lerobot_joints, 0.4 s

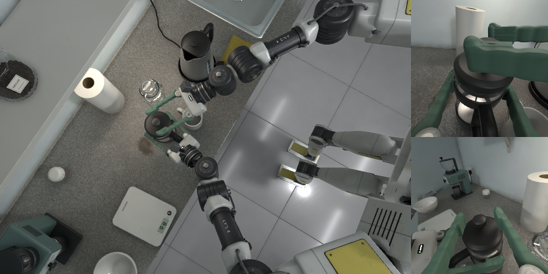R joints 103 -8 -87 49 -8 -6 -104, 794 273 206, 57 78 -26, 81 -59 0, 60. L joints -57 137 44 94 20 -31 -78, 801 274 120, 90 -28 -34, -30 -95 0, 88. Torso joints 438. Camera 579 353 1012, 6 -13 -99, -90 -44 0
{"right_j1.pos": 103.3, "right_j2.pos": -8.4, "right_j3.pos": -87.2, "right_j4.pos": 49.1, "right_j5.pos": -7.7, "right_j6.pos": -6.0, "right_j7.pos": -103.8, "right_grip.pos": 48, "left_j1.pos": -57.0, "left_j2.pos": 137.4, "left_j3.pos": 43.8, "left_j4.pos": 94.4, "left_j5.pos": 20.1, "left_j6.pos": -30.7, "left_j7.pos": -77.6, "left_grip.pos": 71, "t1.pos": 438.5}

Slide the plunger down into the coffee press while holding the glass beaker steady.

{"right_j1.pos": 104.2, "right_j2.pos": 3.2, "right_j3.pos": -85.8, "right_j4.pos": 70.1, "right_j5.pos": -10.2, "right_j6.pos": -15.3, "right_j7.pos": -101.5, "right_grip.pos": 48, "left_j1.pos": -56.8, "left_j2.pos": 137.1, "left_j3.pos": 43.8, "left_j4.pos": 94.5, "left_j5.pos": 19.5, "left_j6.pos": -30.2, "left_j7.pos": -77.1, "left_grip.pos": 62, "t1.pos": 438.4}
